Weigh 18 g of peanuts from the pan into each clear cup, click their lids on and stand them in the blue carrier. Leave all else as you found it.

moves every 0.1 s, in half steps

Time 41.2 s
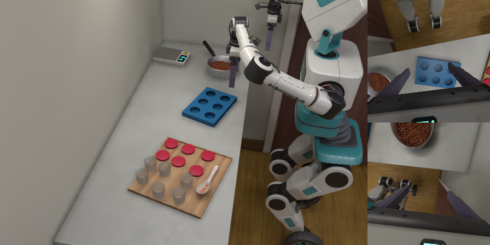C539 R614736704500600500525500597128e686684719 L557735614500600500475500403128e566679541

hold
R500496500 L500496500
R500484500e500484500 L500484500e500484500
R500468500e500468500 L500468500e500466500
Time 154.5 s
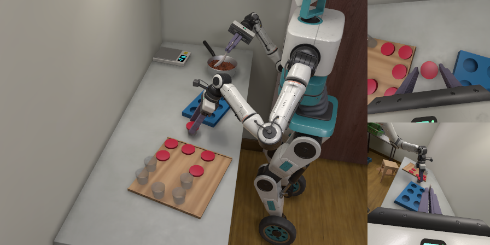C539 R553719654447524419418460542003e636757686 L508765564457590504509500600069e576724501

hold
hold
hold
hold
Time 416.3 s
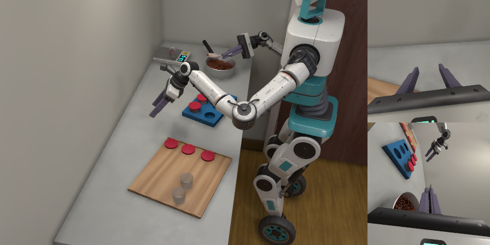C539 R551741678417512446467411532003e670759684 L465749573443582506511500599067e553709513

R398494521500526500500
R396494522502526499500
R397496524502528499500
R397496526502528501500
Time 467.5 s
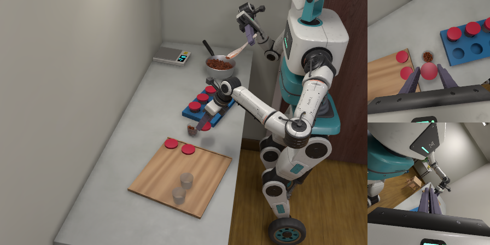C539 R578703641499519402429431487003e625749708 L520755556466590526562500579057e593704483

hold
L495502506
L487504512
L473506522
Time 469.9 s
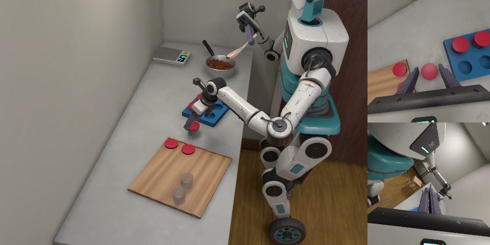C539 R578703641499519402429431487003e625750708 L507762565466591526561500579066e581712494

L496486501
hold
hold
L500500500500502500466
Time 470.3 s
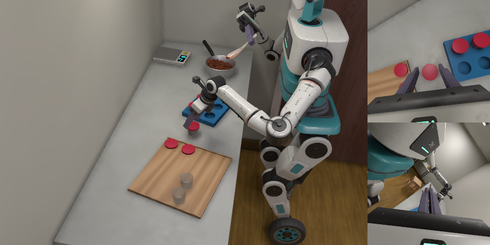C539 R578703641499519402429431487003e625750708 L507760566466591526561500579066e580712494

hold
hold
hold
hold
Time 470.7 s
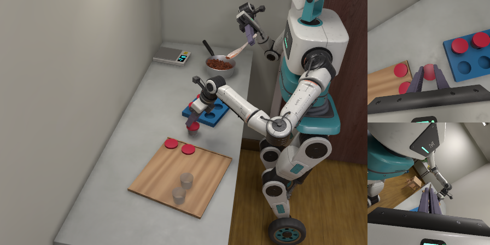C539 R578703641499519402429431487003e625750708 L507760566467591526562500579033e580712494

hold
hold
L500506500
L500514500
L500524500
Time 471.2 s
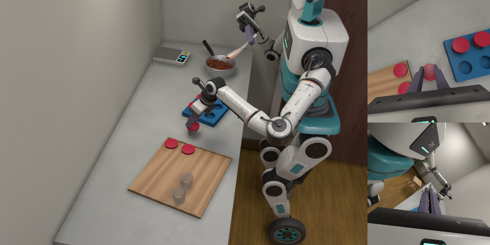C539 R578703641499519402429431487003e625750708 L507761565466591526562500579032e581712494

L500528500
L502536499
L502542499
L502540499
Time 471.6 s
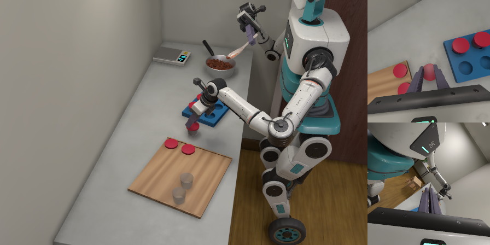C539 R579702641499519402429431488003e625749708 L507762566465589527562501579032e581712494

L502534499
L502520499
L502506499
L502498499
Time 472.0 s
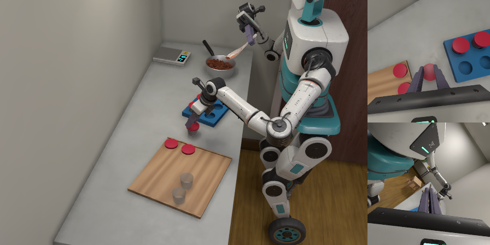C539 R578703641499519402429431488003e625750708 L507762566466590526562500579032e581712494

L502492499
L502490499
L500494500
hold
hold
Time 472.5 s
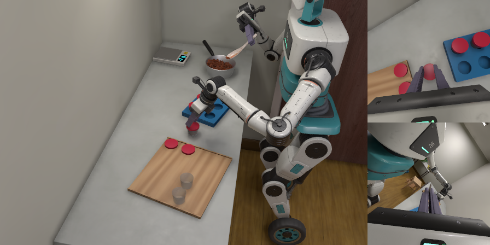C539 R578703641499519402429431487003e624750708 L507760565467591526562500579032e580712494

L500500500500500500536
hold
hold
hold
hold
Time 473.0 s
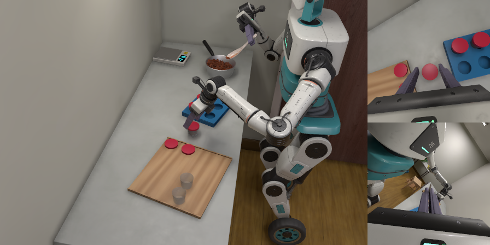C539 R578703641499519402429431487003e624749708 L507760565467591526562500579066e580712494

hold
hold
L502508499
L503516497500498500500
L505520496
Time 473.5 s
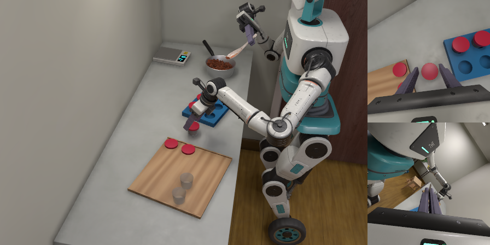C539 R578703641499519402429431487003e625750708 L507763565466591526561500579068e581712494

L507520496
L505514496
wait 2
L500500500500500500487
hold
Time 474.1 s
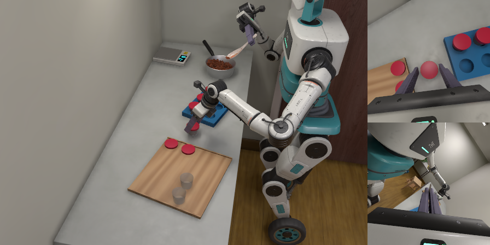C539 R578703641499519402429431487003e625750708 L508765565466591526561500579068e582713493

hold
hold
hold
hold
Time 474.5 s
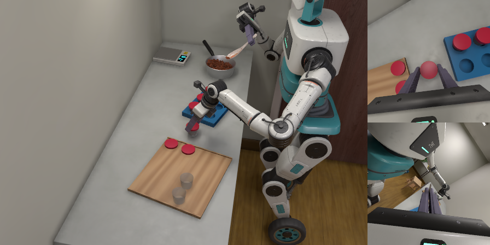C539 R578703641499519402429431487003e625750708 L508765565466591526561500579058e582713493

hold
hold
hold
L500486500
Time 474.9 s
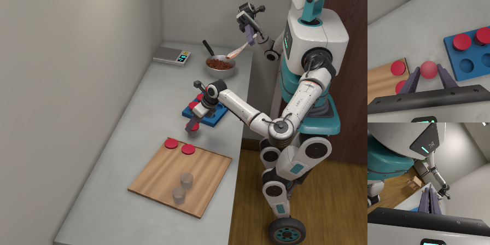C539 R578703641499519402429431487003e625750708 L508765565466591526561500579058e582713493

L500472500
L502450506500502500500
L508436514499506498500
L526442540500514500500
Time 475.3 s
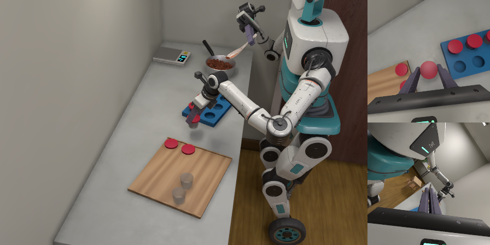C539 R578703641499519402429431487003e625750708 L509755566467591526563500578058e580710494

L544460564500524500500
L557480581500530500500
L561496588500534500500
L562500592500534500500
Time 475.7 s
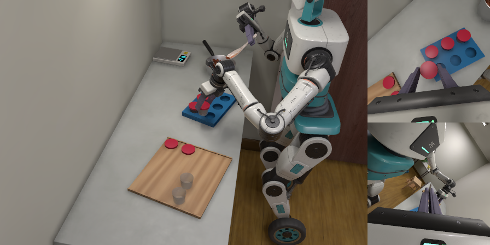C539 R578703641499519402429431487003e625750708 L522750585474591533580501560058e575711499

L562500592499534498500
L564500590499534498500
L564500590500534500500
L564500590502536499500
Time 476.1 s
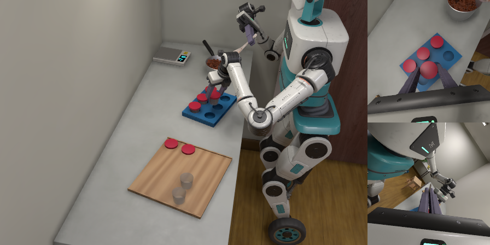C539 R578703641499519402429431487003e624749708 L536750605484591538593501538058e567714510

L563500588502534499500
L557500581500530500500
L550500573500528500500
L538500551502520499500
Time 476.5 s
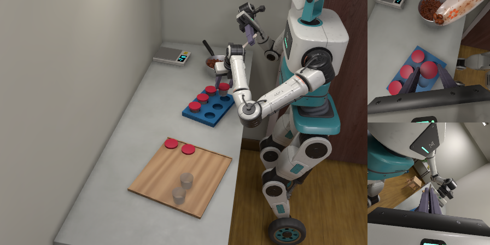C539 R578703641499519402429431487003e624749708 L548750622493591541599500516058e561716524

L524498531502512499500
L510498514500506500500
hold
hold
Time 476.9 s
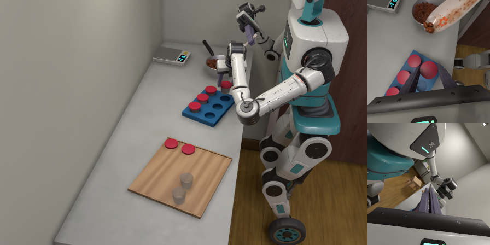C539 R578703641499519402429431487003e625750708 L550750625495591541599501512058e560716528

L500500500502500499500
L500500500
hold
hold
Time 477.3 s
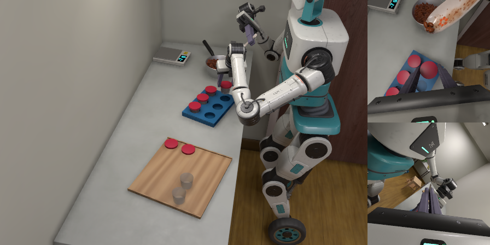C539 R578703641499519402429431487003e625750708 L550750625495591542599500512058e560717527

hold
hold
L500510500
L500522500
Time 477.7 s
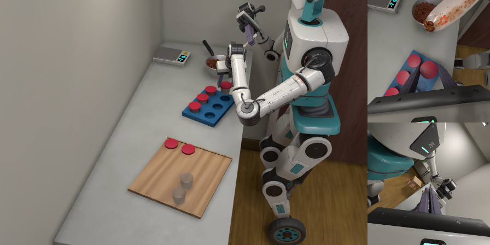C539 R578703641499519402429431488003e625750708 L550751625495591542599500512058e560717527

L500536500
L502544499
L502542499
L500536500
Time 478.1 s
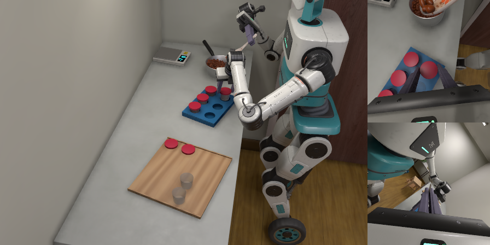C539 R578703641499519402429431487003e625750708 L550760625495591542599500512058e563721526

L500528500
L500522500
L500512500
hold
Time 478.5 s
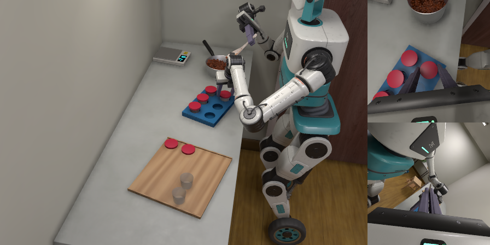C539 R578703641499519402429431487003e625750708 L550764625495591542599500512058e564723525

hold
L500500500500500500510
hold
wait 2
L500494500
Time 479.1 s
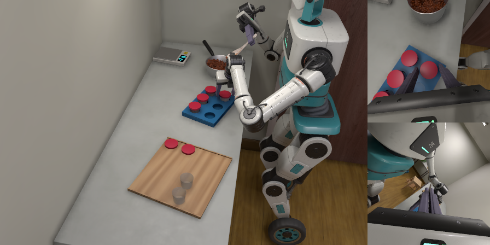C539 R578703641499519402429431487003e625750708 L550764625495591542599500512068e564723525

L500482500
L496466495500498500500
L492452486500492500500
L483454463502482501500
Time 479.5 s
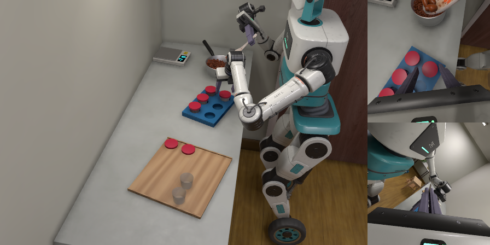C539 R578703641499519402429431488003e625750708 L549757624494591542599500515068e563720525

L468470434503470503500
L458486414505460503500
L452494406506454505500
L451498402506452505500
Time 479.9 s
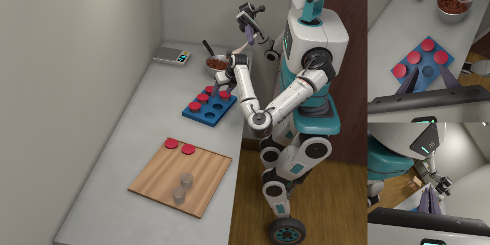C539 R578703641499519402429431488003e625750708 L541752606479589541591502542068e570717509

L449498398506452505500
L451498398506452505500
L451500398506452507500
L453500395504452507500
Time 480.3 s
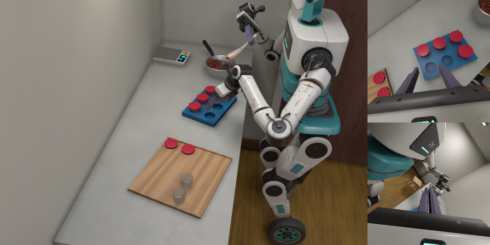C539 R578703641499519402429431488003e625750708 L532752586464586536573502569068e583713493

L455498395504452505500
L457498394504452505500
L457500394502450506500
L458500391502450508500
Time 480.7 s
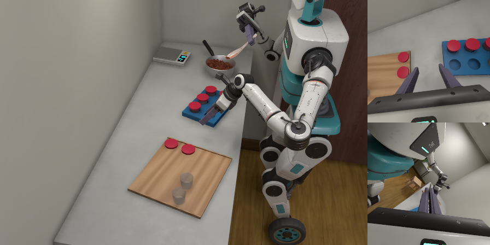C539 R578703641499519402429431488003e625750708 L522752563449583522543502590068e594706483

L460498391502450508500
L461498388500452508500
L463498388498452509500e521472486
L465498387498450509500
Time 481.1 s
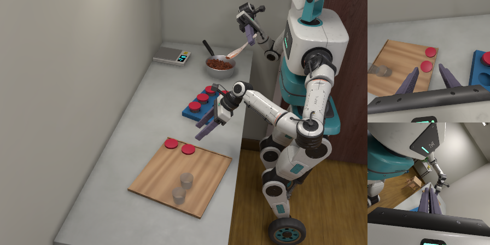C539 R578703641499519402429431488003e625750708 L513751539440580502506502600068e601700478

L467498389498450509500
L471498388498450507500
L471498388498450507500
L474500389498450507500
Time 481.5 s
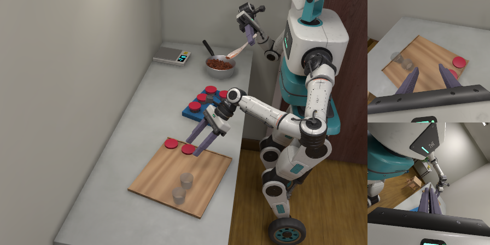C539 R578703641499519402429431488003e624750708 L505751511440576475464502593068e602699478

L474500391496450507500
L477498400496456507500
L480498418498464507500
L486498439500472506500
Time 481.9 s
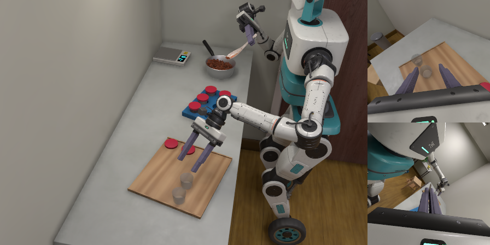C539 R578703641499519402429431487003e624750708 L500751489448572455435500576068e600702480

L493498460499482502500
L496498480498492501500
L498500494498496501500
hold
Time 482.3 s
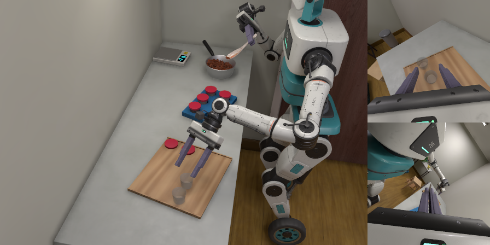C539 R578703641499519402429431487003e624750708 L499751483451571450428500570068e598704481

hold
hold
L500508500
L498518501
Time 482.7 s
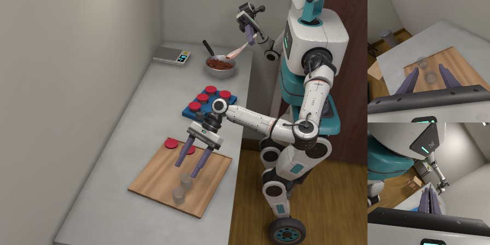C539 R578703641499519402429431487003e624750708 L499752483451571450428500570068e598704481

L498532499
L498544499
L498548499501502502500
L498548499
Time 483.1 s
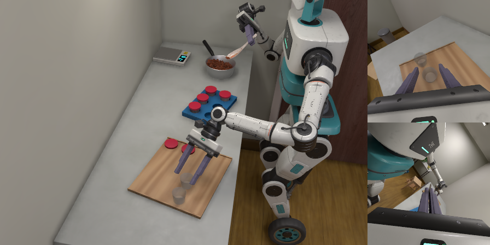C539 R578703641499519402429431487003e624750708 L499761483450571450429500570068e598707481

L498536499
L500522500
L499510498
hold
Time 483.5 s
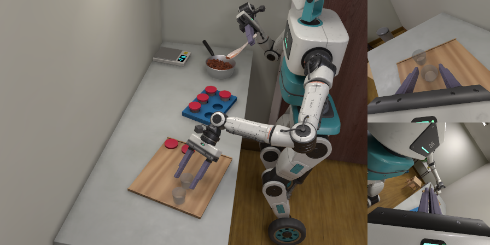C539 R578703641499519402429431487003e624750708 L498766482450571450429499570068e598709482

hold
L501500502498500501481
hold
hold
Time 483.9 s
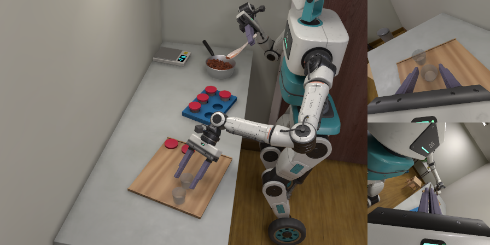C539 R578703641499519402429431487003e624750708 L498766483450570449429500570068e598709482

hold
hold
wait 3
L500490500
L500480500
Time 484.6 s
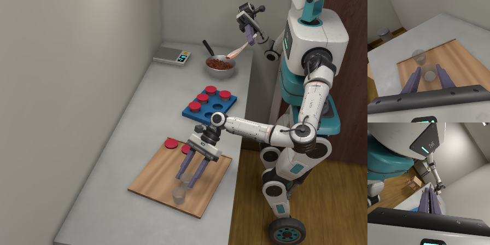C539 R578703641499519402429431487003e624750708 L498766483450570449429500570051e598709482

L500462500
L499448498
L499440498
L500444500
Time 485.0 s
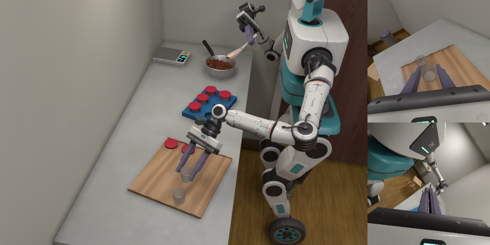C539 R578703641499519402429431487003e624750708 L498756483450570450429500570051e598705481

L500458500
L500474500
L500488500e498490499
hold
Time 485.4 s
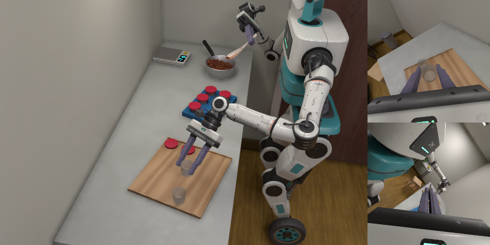C539 R578703641499519402429431487003e625749708 L498748483450570450429500570051e598703480

hold
hold
B500500498
B500500491
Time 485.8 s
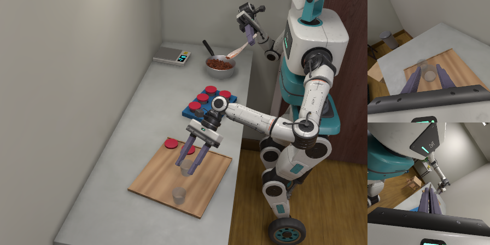C539 R578703641498519402428431488003e625749708 L498748483450570450429500571051e597703480

B500500480
B500500470
R501500502 L499498502 B500500460
B500500452
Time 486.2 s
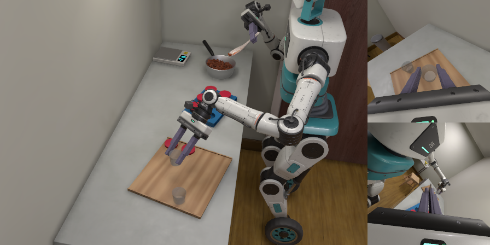C539 R582703648488519403428431495003e633749709 L486748500445570455437500578051e587703485

L499500502 B500500444
B500500437
B500500431
B500500427
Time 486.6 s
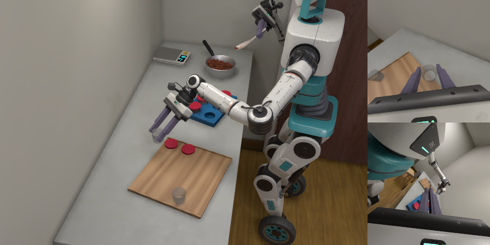C539 R591703660469519407428431510003e653749710 L467748534437570467453500588051e564703499

B500500424
B500500422
L499500502 B500500422
B500500422
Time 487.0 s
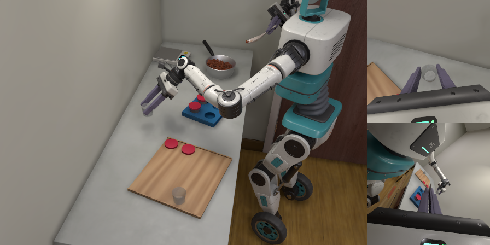C539 R605703672448519417433431527003e677749705 L454748579431570483476500597051e540703522

B500500425
B500500428
L501498498 B500500433
L501498498502502499500 B500500440
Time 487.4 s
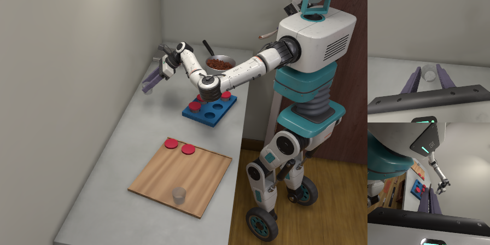C539 R618703678433519429439431539003e698749696 L452748616429570496495500600051e524703548

L499500498 B500500447
B500500455
B500500464
L499500498 B500500474
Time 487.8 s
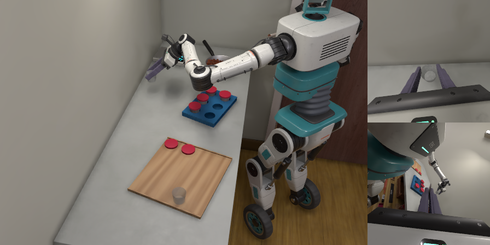C539 R629703682423519440446431548003e709749688 L456748645430571508511500599051e517703565

B500500483
L499500496
hold
hold
